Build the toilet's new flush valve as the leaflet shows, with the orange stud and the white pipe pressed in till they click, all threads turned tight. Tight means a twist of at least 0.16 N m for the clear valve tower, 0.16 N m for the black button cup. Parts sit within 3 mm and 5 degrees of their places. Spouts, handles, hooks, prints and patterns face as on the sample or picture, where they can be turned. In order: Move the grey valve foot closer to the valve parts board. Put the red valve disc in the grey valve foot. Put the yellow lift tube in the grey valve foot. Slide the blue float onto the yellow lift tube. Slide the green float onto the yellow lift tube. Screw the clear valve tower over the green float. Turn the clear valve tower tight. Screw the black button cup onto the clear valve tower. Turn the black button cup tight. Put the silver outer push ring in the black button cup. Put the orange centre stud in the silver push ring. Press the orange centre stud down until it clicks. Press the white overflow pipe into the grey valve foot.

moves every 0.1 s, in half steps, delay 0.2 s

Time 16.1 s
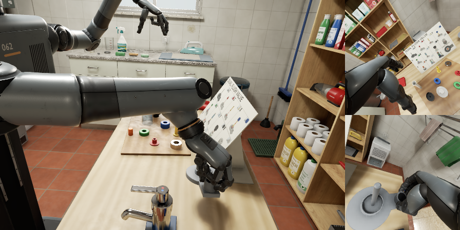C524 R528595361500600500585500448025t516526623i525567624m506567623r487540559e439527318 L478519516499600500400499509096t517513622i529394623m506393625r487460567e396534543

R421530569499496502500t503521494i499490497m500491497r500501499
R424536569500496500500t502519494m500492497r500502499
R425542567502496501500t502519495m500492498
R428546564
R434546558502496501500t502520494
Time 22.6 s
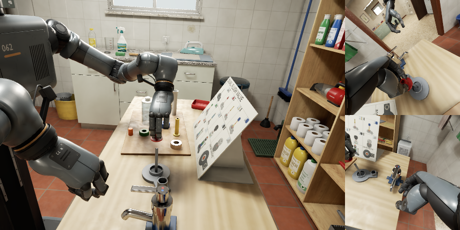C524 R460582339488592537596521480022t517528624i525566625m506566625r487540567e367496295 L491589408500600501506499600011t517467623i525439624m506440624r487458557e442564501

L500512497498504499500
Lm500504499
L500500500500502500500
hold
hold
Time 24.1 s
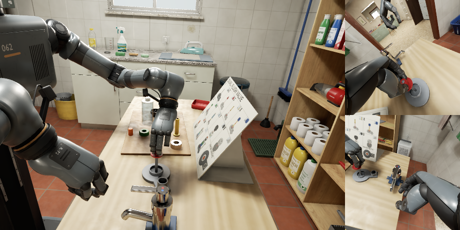C524 R459581339488592537596521480022t517528624i525566625m506566625r487540567e367496295 L492603404494600499511501599011t517467623i525439624m506440624r486457557e443567494

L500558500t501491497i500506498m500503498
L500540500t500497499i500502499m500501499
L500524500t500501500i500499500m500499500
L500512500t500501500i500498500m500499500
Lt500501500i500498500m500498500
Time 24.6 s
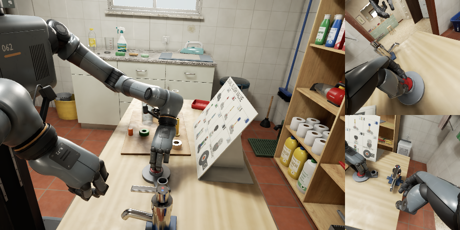C524 R460581339488592537596521480022t517528624i525566625m506566625r487540567e367496295 L492618404494600499511502599013t516468623i525439624m506439624r486457557e440571493

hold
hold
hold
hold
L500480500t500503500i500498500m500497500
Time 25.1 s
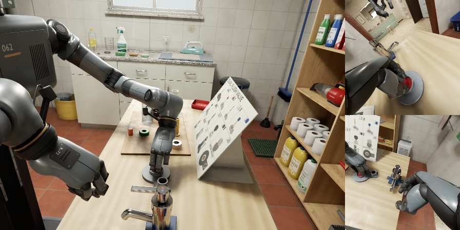C524 R460581339488592537596521480022t517528624i525566625m506566625r487540567e367496295 L492619404494600499511502599016t516469623i525437624m506437624r486457557e440572492

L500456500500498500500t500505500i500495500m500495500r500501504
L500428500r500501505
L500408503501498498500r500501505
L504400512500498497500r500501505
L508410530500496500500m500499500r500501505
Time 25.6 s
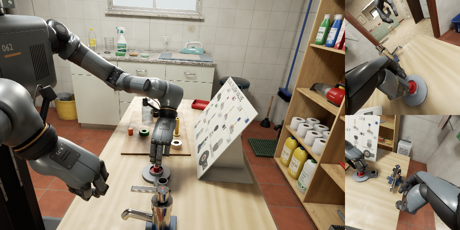C524 R460581339488592537596521480022t517528624i525566625m506566625r487540567e367496295 L492607404494600499510501599025t516474623i525432624m506433624r487458561e441569494

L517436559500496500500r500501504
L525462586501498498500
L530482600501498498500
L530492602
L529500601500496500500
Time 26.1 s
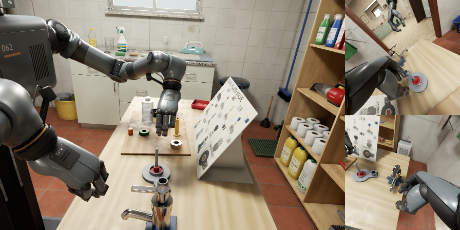C524 R460582339488592537596521480022t517528624i525566625m506566625r487540567e367496295 L496589419497600499507501600026t516474623i525432624m506432624r487460566e442563502

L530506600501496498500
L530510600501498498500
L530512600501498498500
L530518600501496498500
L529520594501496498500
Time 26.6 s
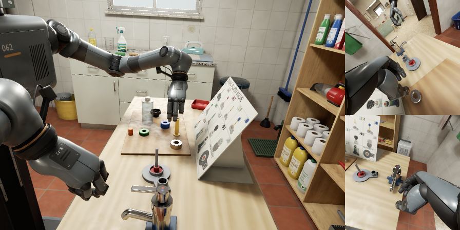C524 R460581339488592537596521480022t517528624i525566625m506566625r487540567e367496295 L505590447498600499505501600026t516474623i525432624m506432624r487460567e436559514

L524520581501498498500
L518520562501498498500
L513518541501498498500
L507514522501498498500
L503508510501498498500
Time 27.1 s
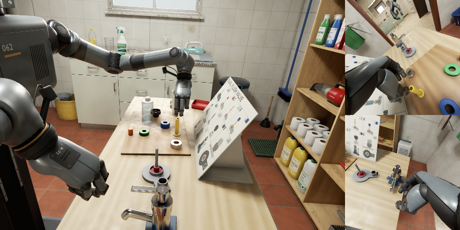C524 R460581339488592537596521480022t517528624i525566625m506566625r487540567e367496295 L511595468499600499502501600026t516474623i525432624m506432624r487460567e432557519

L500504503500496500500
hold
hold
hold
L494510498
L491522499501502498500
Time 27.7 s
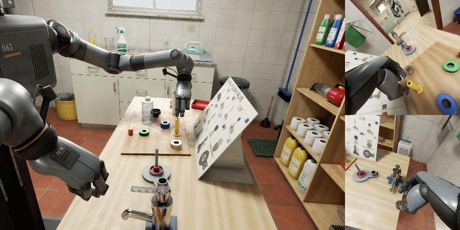C524 R460581339488592537596521480022t517528624i525566625m506566625r487540567e367496295 L512597470500600499500501600026t516474623i525432624m506432624r487460567e431558519

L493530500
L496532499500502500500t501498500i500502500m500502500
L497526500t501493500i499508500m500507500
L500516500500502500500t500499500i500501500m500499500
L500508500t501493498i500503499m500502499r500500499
